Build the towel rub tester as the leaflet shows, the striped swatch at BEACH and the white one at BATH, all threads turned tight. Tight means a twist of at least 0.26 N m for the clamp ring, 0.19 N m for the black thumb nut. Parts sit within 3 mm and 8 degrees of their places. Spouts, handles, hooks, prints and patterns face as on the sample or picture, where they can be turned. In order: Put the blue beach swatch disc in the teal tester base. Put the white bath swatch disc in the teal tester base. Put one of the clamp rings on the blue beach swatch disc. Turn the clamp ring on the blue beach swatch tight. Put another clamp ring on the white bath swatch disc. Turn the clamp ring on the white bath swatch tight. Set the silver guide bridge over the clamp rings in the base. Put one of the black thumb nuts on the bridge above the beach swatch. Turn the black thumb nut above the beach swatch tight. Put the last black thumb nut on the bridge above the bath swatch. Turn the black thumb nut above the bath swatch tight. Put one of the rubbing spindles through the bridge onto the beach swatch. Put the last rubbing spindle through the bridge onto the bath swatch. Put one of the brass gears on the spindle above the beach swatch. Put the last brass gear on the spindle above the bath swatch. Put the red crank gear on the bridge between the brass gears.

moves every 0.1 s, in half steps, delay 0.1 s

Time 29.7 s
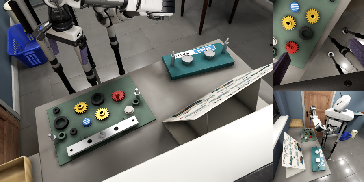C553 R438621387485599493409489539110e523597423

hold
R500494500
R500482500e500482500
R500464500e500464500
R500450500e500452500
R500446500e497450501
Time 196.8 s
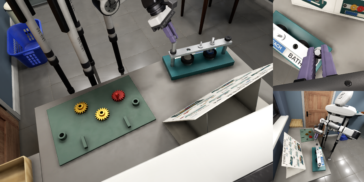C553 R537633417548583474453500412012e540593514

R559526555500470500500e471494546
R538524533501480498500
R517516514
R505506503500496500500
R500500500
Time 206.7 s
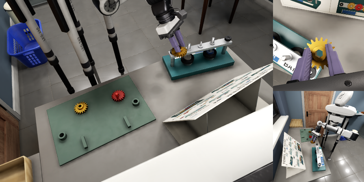C553 R542638410541587473446499416026e543596510

R603474573501456498500
R595492567501460498500
R582510557500464500500
R561522542500472500500
R538522526501482498500
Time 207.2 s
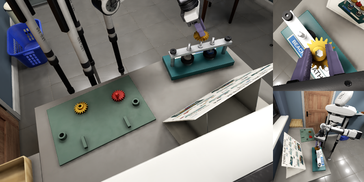C553 R566636427547587489479499402026e537595522

R516514511501492498500
hold
hold
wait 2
R518504505
R539510514
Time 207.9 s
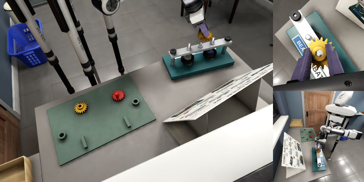C553 R570639429548587493485500401026e537596523

R553516522
R550518522500498500500
R536520515
R517522507
R504520501
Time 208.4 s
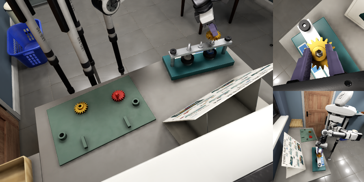C553 R581643433548587493486500401026e536600525

R500516500
R497522501
R497528501
R500528500
R500522500
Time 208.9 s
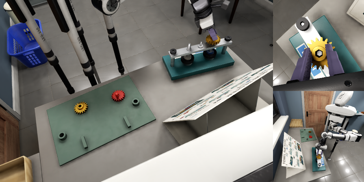C553 R581650434548587493486500401026e537603526

R500512500
hold
hold
R500506500500500500515
hold
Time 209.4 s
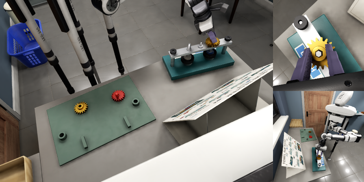C553 R581652433549587493486500401026e537604526

hold
R500506500501500503500
R500504500
hold
hold
hold
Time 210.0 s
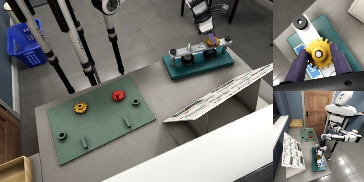C553 R581653433548587493486500401041e537604526

R498480499500502500505
R493462493
R478462475500510500500
R461474451500518500500
R442490429500526500500
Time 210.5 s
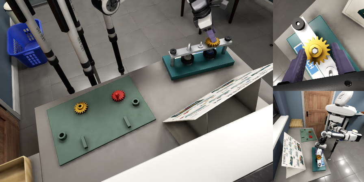C553 R578647430548587491481500402046e537602525

R427504416500532500500
R415512408500536500500
R407512405500538500500
R401512408499538502500
R398512411499538502500
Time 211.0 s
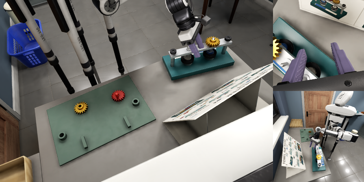C553 R558648408543587477452500412046e543601512

R395512416500538500500
R393512419500538500500
R388512426499538502500
R384512433499538502500
R380512442500538500500
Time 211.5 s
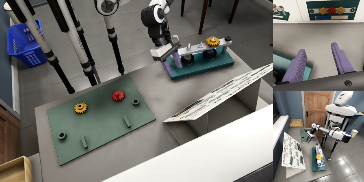C553 R529651387533587464426500433046e549601492

R377512450500536500500
R374512457500534500500
R372512468499534502500
R368510480499532502500
R367510489500530500500
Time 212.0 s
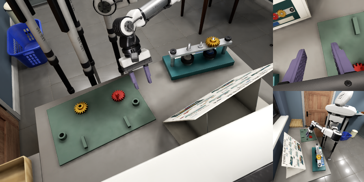C553 R497654376520587455408500460046e550600468

R367510496500530500500
R367510503500528500500
R367510506502528501500
R366510508502528501500
R367512506499528502500
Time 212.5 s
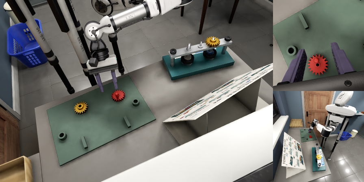C553 R462657377508588452401501485046e542598442

R370518503499528502500
R381528496500528500500
R397536490500526500500
R427534489500522500500
R456528489500516500500
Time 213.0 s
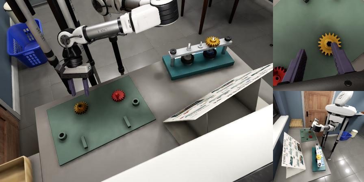C553 R432664376496587452400501509046e524599416

R480516494
hold
hold
hold
hold
R498514496
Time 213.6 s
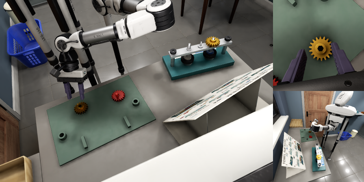C553 R429666375494587452401501513046e521601411

R498530492
R498546489
R500552490
R500546493
R501534496
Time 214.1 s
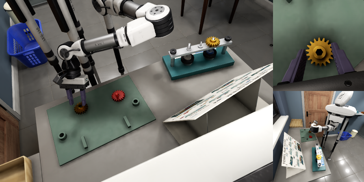C553 R428676373494587452401500513046e520606409

R500520500
hold
R500500500
R500498500500500500460
R500500500500500500460
R500500500500500500460
hold
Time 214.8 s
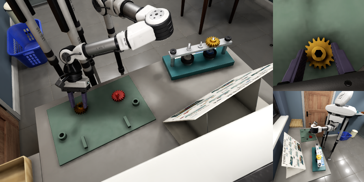C553 R428679373494587452401500513046e519609409

R500500500500500500460
R500500500500500500471
hold
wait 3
R500480500
R503458499
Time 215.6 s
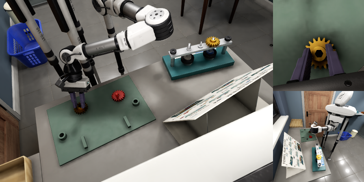C553 R428679372494587452401500513027e519609409

R517438497500496500500
R539432493500490500500
R572440486500482500500
R600454481499476502500
R619462482499472502500
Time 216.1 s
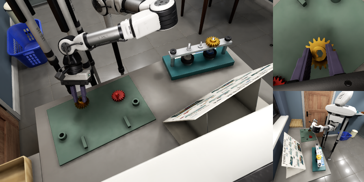C553 R436666371497588452400500507027e525602416

R624460488500470500500
R627460495500468500500
R627460502500468500500
R627458512500468500500
R625458523501468498500
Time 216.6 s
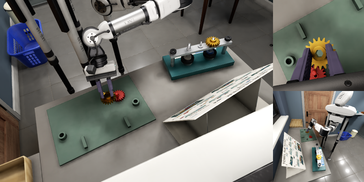C553 R468656369509588453402499480027e541598440

R622458535498468499500
R615460548498470499500
R608460562500472500500
R602462575500472500500
R593464588500474500500
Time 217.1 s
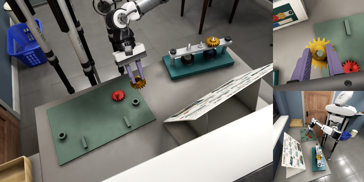C553 R499646379522587457411499454027e548595468

R584466596500476500500
R576468601500478500500
R575470602501478498500
R574472604503478499500e468526628
R578478602502478501500
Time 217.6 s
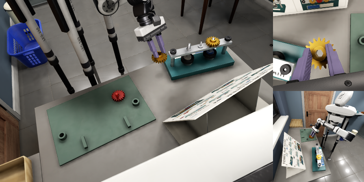C553 R521637403531587462423500436027e546597503

R577496589500478500500
R574514572500480500500
R557524548500484500500
R540524527500490500500
R519514511
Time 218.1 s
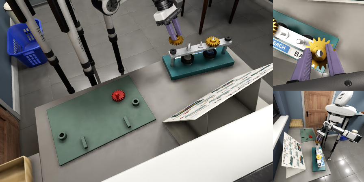C553 R539637424537588469436499423027e536606528

R506504502
hold
hold
hold
R519504504
R540510506
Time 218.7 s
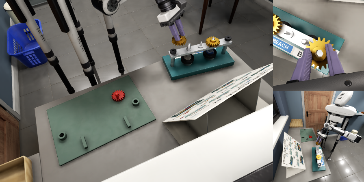C553 R542639425537588469437500422027e535608529

R555514508
R556516510
R537518506
R518520502
R504518501
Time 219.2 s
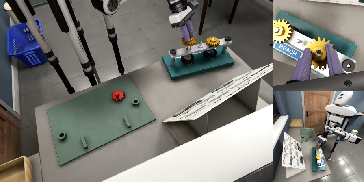C553 R553643427537588469437499422027e534613532

R500516500
R497522501
R499528502
R499528502
R500522500501500498500
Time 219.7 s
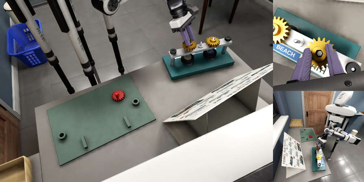C553 R554649427537588469437499422027e533616533

R498514499
hold
hold
hold
R500506500501500503515
hold
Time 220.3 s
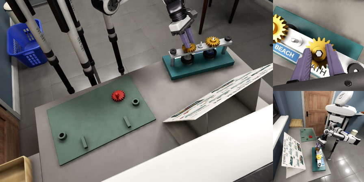C553 R554652427539587469437500422027e533617533

hold
hold
hold
hold
hold
hold
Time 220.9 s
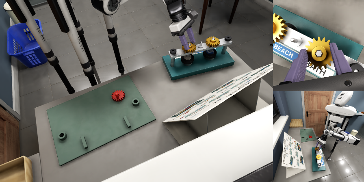C553 R554653427538588470437500422042e533617533

R498480499500502500500
R492462497503508499493
R482462490509522497500
R471474485515538493500
R460490477521554490500
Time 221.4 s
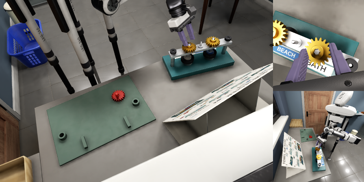C553 R551647426536588470429504429035e534614532

R450502473524566490500
R445510470527572489500
R445510470525574488500e523492463
R445510470524574490500e525496456
R444510472524574490500
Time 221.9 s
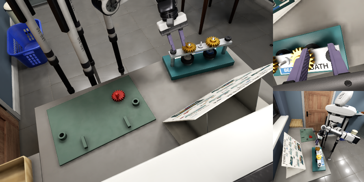C553 R538648419527592471404523485035e539609524

R444510472522574489500
R443510470520576489500
R444510469520576489500
R445510470520576489500
R444510472518576491500
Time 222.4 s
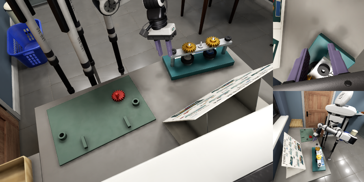C553 R524650411518595474420529553035e545606511

R443510470517576492500
R443510470517576492500
R443512470516576491500
R443512470516576491500
R443510470515578493500
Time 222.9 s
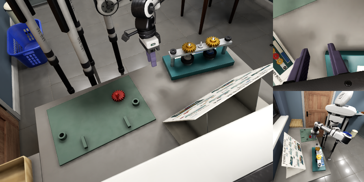C553 R509653404510597480476522594035e549604494

R441510469513578495500e508510418
R439510468512578493500
R439512468512578493500
R441512469512578496500
R439512468512576496500
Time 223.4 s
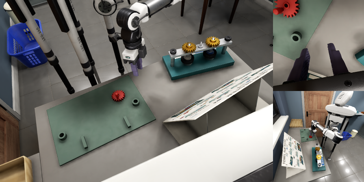C553 R494656396504599487544509589035e551605472

R438514467511578498500
R438518467509578497500
R438522470508576498500
R440528471508572498500
R444532472510564500500
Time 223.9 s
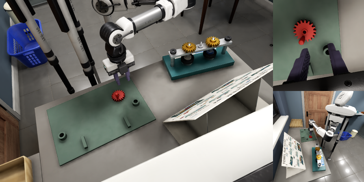C553 R478660388501600496591501540035e547607449

R457530478507548500500
R470524484504532501500
R486514493502516501500
hold
hold
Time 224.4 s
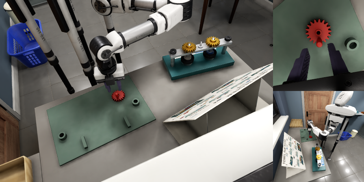C553 R469666383500600501600500509035e542611436

hold
R501516498
R502534497
R501548498
R501548498498502499500
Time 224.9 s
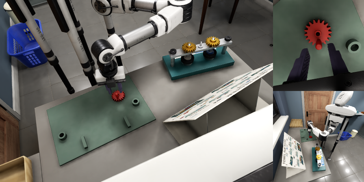C553 R470671383500600500600500509035e542613436

R500542500
R502532501500500500500e502524501
R500518500
R500508500
hold
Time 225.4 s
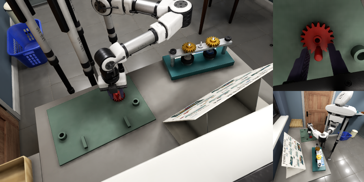C553 R470679383500600500600500509035e542619436

R500500500500500500466
hold
hold
hold
hold
hold
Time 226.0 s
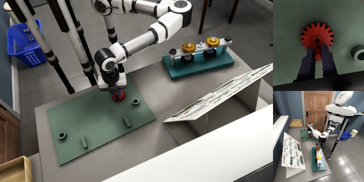C553 R470679383500600500600500509013e542619436

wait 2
R500478500
R502458501500498500500
R512440508500486500500
R526436515500470500500
R543444522500450500500
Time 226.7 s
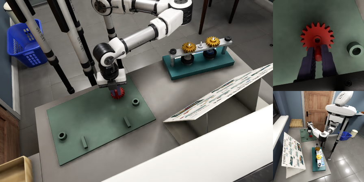C553 R471672383500600500599500513012e542615437

R557460530500434500500
R564468534500426500500
R564470537500424500500
R567468536500422500500
R569468537500420500500
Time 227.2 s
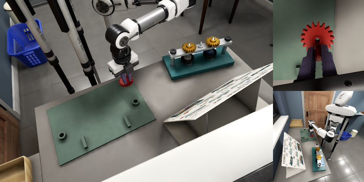C553 R485661391500600499577500564012e548608454

R569468537500420500500
R569468537500422500500
R569468537502422501500
R571468539502422501500
R571468539501422498500
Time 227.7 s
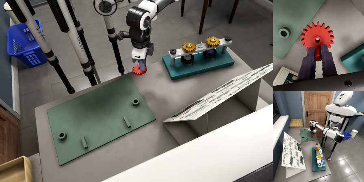C553 R502653401500600499515501599012e550601477

R572468540501422498500
R571468541500422500500e484480574
R572466540500422500500
R572466540500422500500
R574466541500420500500
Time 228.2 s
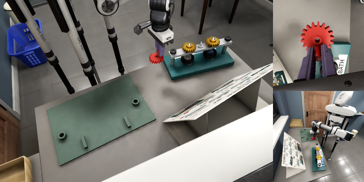C553 R521644411500600500447500585012e547595497

R575466542500420500500
R577464543501422498500
R577464543501422498500
R577466543500422500500
R579474544500422500500
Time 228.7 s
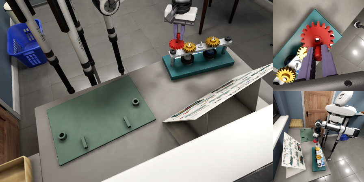C553 R541635422500600500404500529012e539587511

R577482543500424500500
R574498541500428500500e495514521
R564512537501436498500e503526517
R550522529501452498500
R534522518501468498500
